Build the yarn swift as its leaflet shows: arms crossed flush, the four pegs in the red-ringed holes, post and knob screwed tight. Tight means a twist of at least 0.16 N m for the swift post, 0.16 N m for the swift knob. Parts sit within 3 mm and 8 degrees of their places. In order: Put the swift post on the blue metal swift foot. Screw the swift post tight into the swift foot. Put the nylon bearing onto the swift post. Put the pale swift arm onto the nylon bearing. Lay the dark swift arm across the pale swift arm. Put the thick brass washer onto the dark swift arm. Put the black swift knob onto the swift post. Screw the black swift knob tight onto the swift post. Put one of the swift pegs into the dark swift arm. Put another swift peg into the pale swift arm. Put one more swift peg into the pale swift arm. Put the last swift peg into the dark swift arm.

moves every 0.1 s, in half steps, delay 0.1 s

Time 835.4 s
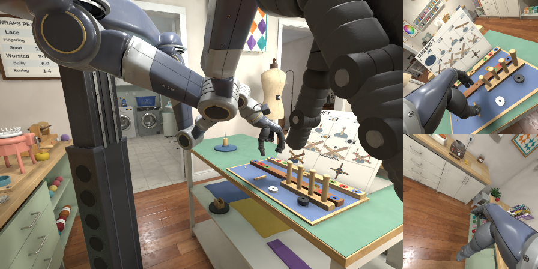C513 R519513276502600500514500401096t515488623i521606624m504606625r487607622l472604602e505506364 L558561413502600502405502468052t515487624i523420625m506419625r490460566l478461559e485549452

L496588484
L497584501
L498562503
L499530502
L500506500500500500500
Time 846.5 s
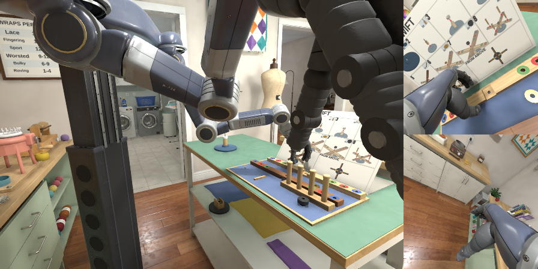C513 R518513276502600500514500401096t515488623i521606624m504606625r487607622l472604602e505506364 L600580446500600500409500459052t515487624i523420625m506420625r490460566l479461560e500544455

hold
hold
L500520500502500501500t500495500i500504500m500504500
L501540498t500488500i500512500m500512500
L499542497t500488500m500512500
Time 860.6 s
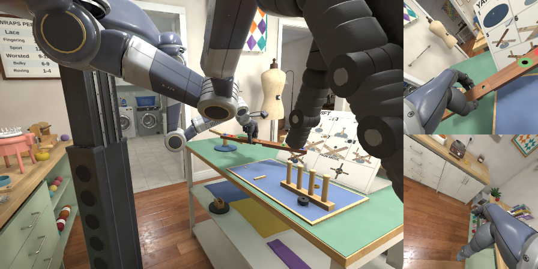C513 R518513276502600500514500401096t515488623i521606624m504606625r487607622l472604602e505506364 L556563490510597522453525415026t515475624i524433625m506433625r490458556l478458551e465552450

L442478617501452491500
L442480617490450494500
L441484618484450496500
L439486617481448496500e551494548
L436488615480448495500e551488559
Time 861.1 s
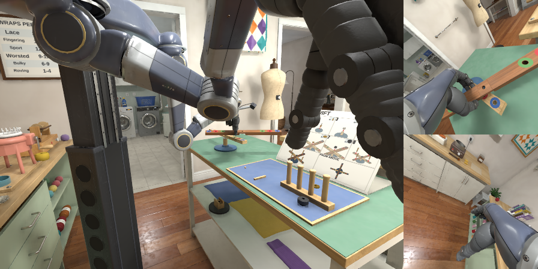C513 R519513276502600501514500401096t515488623i521606624m504606625r487607622l472604602e505506364 L540559522506598517498517402026t515475624i524433625m506433625r490458556l478458551e474551456

L434488614480448495500
L435492610481450496500
L442498598484454496500
L461516563490472497500
L482528527497490498500
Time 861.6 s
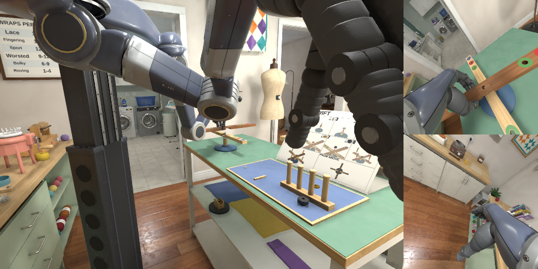C513 R518512277502600500514500401096t515488623i521606624m504606625r487607622l472604602e505506364 L525559548505600503539501408026t515474624i524433625m506433625r490458556l478458551e485546471

L494520503500498500500t502475491i498513496r500499500
hold
L499498497
L498498499t503474491i498514496m499512495
hold
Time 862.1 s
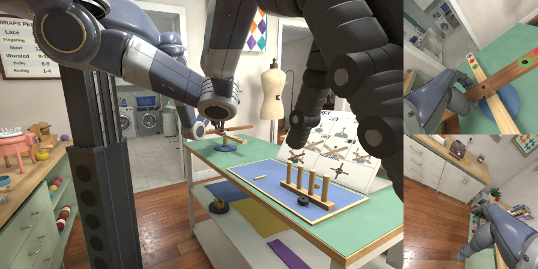C513 R518513276502600500514500401096t515488623i521606624m504606625r487607622l472604602e505506364 L524562549505600503540500408026t515474624i524433625m506433625r490457556l478458551e485546470

L498504496502500501500t503473491m499513495
L498510496
L499510497
L498506499500500500500
L498504499
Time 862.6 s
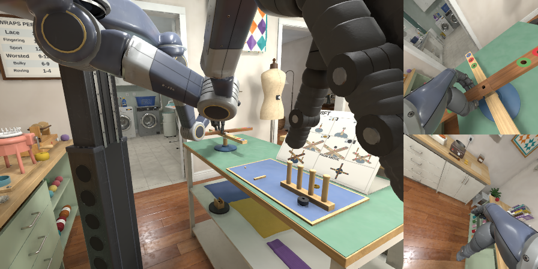C513 R518513276502600500514500401096t515488623i521606624m504606625r487607622l472604602e505506364 L524565549504600503539501408026t515474624i524433625m505433625r490457556l478458551e484546469

L497506498
L497508498
L497508498
hold
L498498499
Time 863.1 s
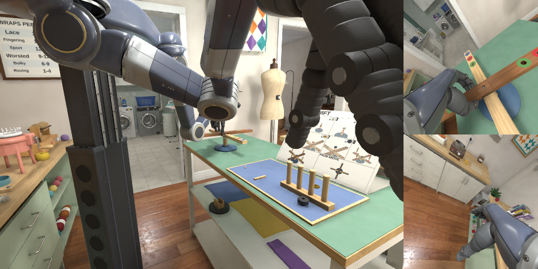C513 R519512276502600500514500401096t515488623i521606624m504606625r487607622l472604602e505506364 L524567549504600503540501408026t515474624i524433625m505433625r490457556l478458551e483547469

hold
hold
Lt502474492m500512496
hold
hold
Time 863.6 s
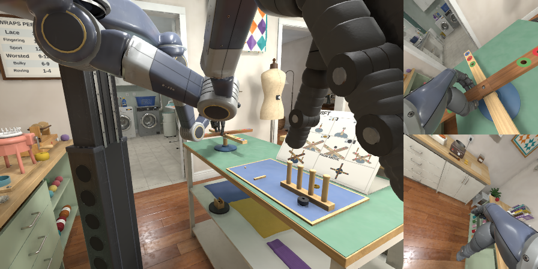C513 R518512276502600500514500401096t515488623i521606624m504606625r487607622l472604602e505506364 L524567549504600503540501408026t515475624i524433625m506433625r490457556l478458551e484547469

L497496498
hold
L497498498
hold
Lt502475492i499513496m500511496
L497502498
L497510498501500498500
L497514498
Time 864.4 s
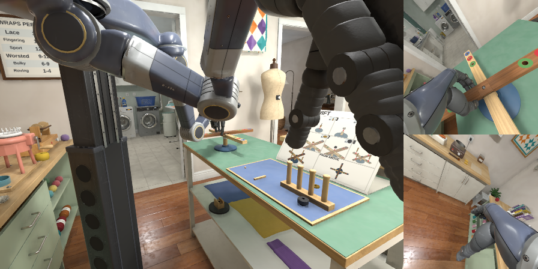C513 R519512276502600500514500401096t515488623i521606624m504606625r487607622l472604602e505506364 L524568549504600503540501408026t515475624i524433625m506433625r490457556l478458551e483547468

L498514496501500498500
L499508497
L498502499
hold
hold
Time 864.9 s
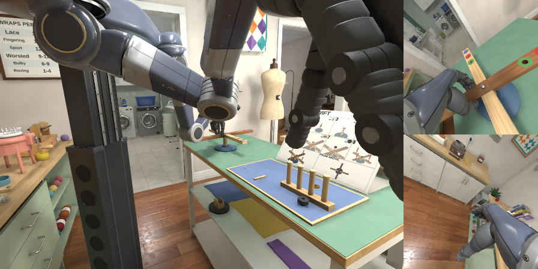C513 R518512277502600500514500401096t515488623i521606624m504606625r487607622l472604602e505506364 L524571549505600504540501408026t515475624i524433625m506433625r490457556l478458551e482548467

L498498499t501488497i499506498m500506498
Lt501500500i500501500m500501500
Lt500501500i500498500m500499500
Lt500502500i500497500m500497500
Lt500503500i500496500m500496500
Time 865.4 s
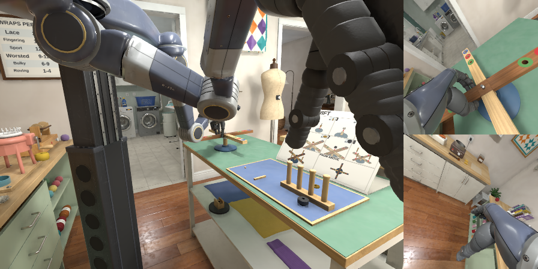C513 R518512276502600500514500401096t515488623i521606624m504606625r487607622l472604602e505506364 L524571549505600504540501408030t515477624i524432625m506432625r490457556l478458551e482548467

Lt500507500i500493500m500492500r500501502l500501501
Lt500507500i500493500m500492500r500500504l501503503
Lr500501503l501502505
Lt500502500i499497500m500498500r500502506
Lr500502505
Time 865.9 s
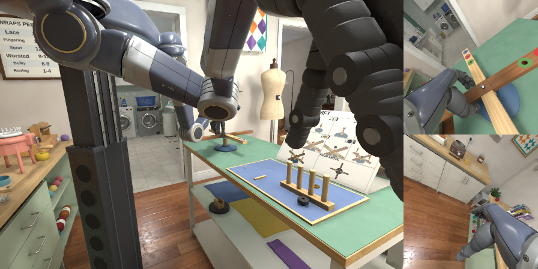C513 R518513276502600500514500401096t515488623i521606624m504606625r487607622l472604602e505506364 L524571549505600504539501408046t515484624i524423625m506422625r490458560l479461555e482548467

Lr500501505l500500502
Lr500500502
L497484498r500500502l500500502
L497460498
L498440499l501500502
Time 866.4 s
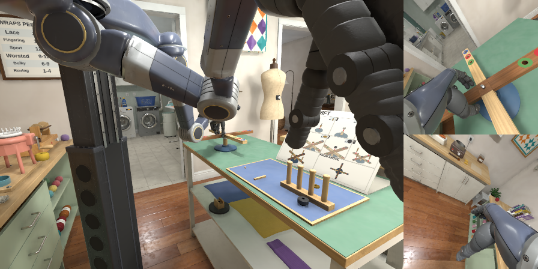C513 R518513276502600500514500401096t515488623i521606624m504606625r487607622l472604602e505506364 L524569549505600504540501408047t515485624i523422625m506422625r490460565l478461558e483547468

L498432499
L498446499
L498474499
hold
hold
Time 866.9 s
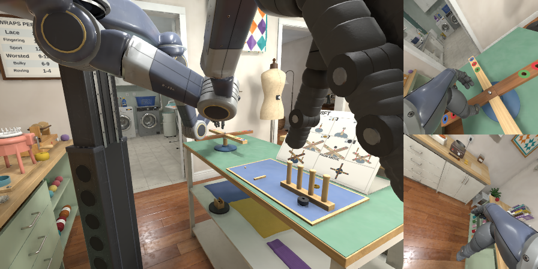C513 R518513276502600500514500401096t515488623i521606624m504606625r487607622l472604602e505506364 L524557549505600504539501408047t515485624i523422625m506422625r490460566l479461559e486545471

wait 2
Li500499500m500501500
Lt500506501i498492501m499509497
Lt500516501i495484501m498525480
L497498498t501521500i495477499m499532460
Lt500521498i494480497m501521460
Lm501509474
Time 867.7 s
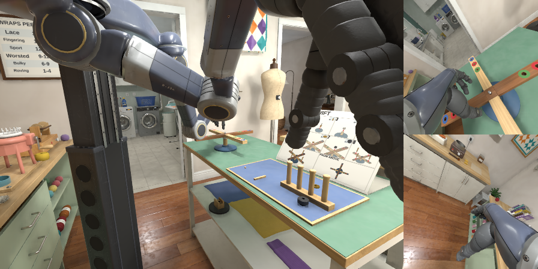C513 R518512276502600500514500401096t515488623i521606624m504606625r487607622l472604602e505506364 L524557549505600504539501408060t515502625i519402626m505453595r490460566l479461559e486545471

Lm501501488
Li499499500m500501494
Lm500500496
hold
L506500485501506498500t501493501i500512502
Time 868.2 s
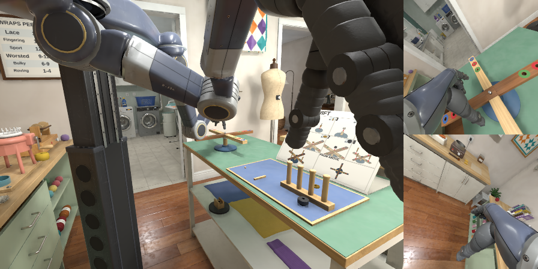C513 R518512276502600500514500401096t515488623i521606624m504606625r487607622l472604602e505506364 L524557549505600504540501408071t515512623i515395624m506457575r490460566l479461559e486545471

L517500462505520496500t501489501i500512501
L533500431509534496500t500486501i500512501
L548502405512546495500t500489497i500505498
L555502393513554494500t500489491i500508489
L557504389514558492500t501488483i500510484
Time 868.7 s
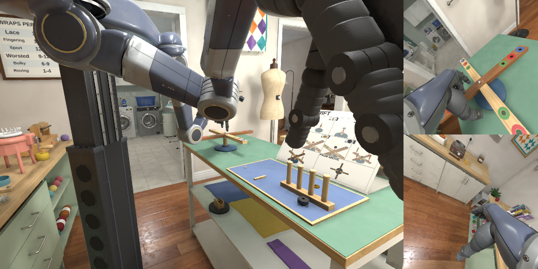C513 R518513276502600500514500401096t515488623i521606624m504606625r487607622l472604602e505506364 L533557532510599509512508401046t515495623i515411625m506456574r490460566l479461559e477550458

L558506388514558492500t501491485i501510484
L558506388513558494500t500492492i501507493
L558506388513558494500t499495499i500504500m500500499r500500499
L558508388514558492500t500498499i500501499m501500500r501500500
L558510388513558494500t500498498i500501498r501500500
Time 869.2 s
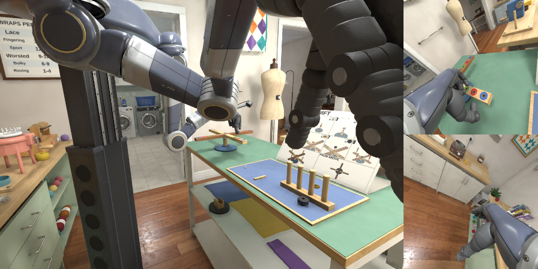C513 R518513276502600500514500401096t515488623i521606624m504606625r487607622l472604602e505506364 L550559502522597513459521411026t516482608i516424610m506456574r490460566l479461559e461551445

L558512390508556498500r500500501
L559514393505554503500i501504499r499500500
L560516391504550509500t500494499i501508498m499500497r499500498l500500498
L560516391502550513500t500499500i500502499m499500500r500500499l500500501
L560516391502550513500t500501501i499498501l500500501
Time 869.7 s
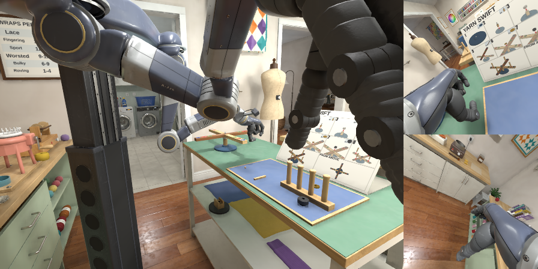C513 R518513276502600500514500401096t515488623i521606624m504606625r487607622l472604602e505506364 L567563472524597508421524444019t516478606i517430607m506456573r490460565l479461558e463551448

L560518391502548513500t500503501i499496501r500500501
L560518391501548514500e575496538
L559518393501548514500e586488540
L560520396501548514500
L562520392501548514500
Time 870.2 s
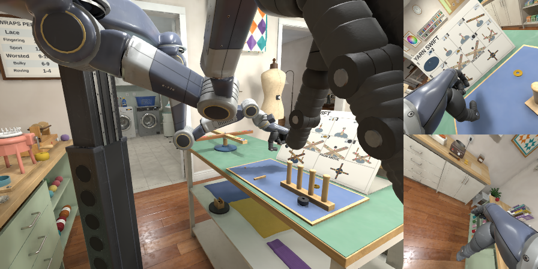C513 R518513276502600500514500401096t515488623i521606624m504606625r487607622l472604602e505506364 L584568442513599501402513486023t516480607i516426607m506457574r490460566l479461560e483549457

L561520390502548513500
L555530400500544512500
L545546417501538510500
L532558444499526506500
L515564474499512502500
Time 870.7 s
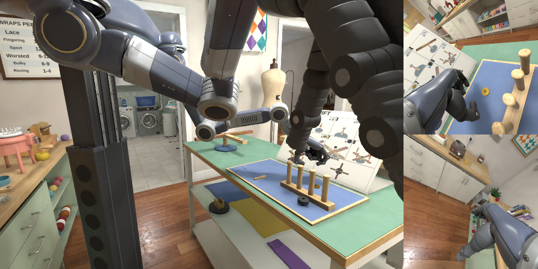C513 R519513276502600500514500401096t515488623i521606624m504606625r487607622l472604602e505506364 L598578415501600501404500526023t516480607i516426607m506457574r490460566l479461560e505541458

L503550495
L496524502
hold
L499498502
hold
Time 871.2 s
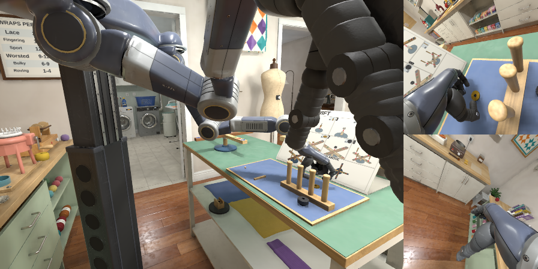C513 R518513276502600500514500401096t515488623i521606624m504606625r487607622l472604602e505506364 L599587414500600500404500529023t516480607i516426607m506457574r490460566l479461560e504541457

L500510500
L503528502500498500500
L503538502
L500532500
L498522499
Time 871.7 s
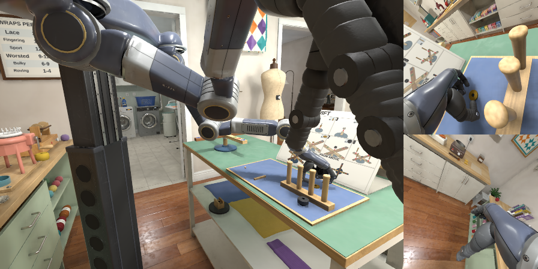C513 R518513276502600500514500401096t515488623i521606624m504606625r487607622l472604602e505506364 L600593414500600500404500528023t516480607i516426607m506457574r490460566l479461560e505541456

L497510501
hold
hold
L497502501499500502500i500499501
hold
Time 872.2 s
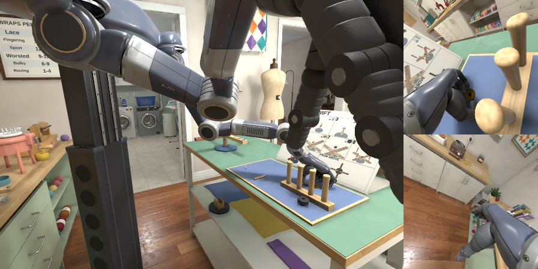C513 R518513276502600500514500401096t515488623i521606624m504606625r487607622l472604602e505506364 L600595414500600500404500528023t516480606i517427607m506457574r490460566l479461560e505541456

hold
Lt502491500i501508501
Lt501494500i500503500
Lt501490497i501509497m500500497r500500498l500500498
Lt501485494i502514493r500500497l501500497
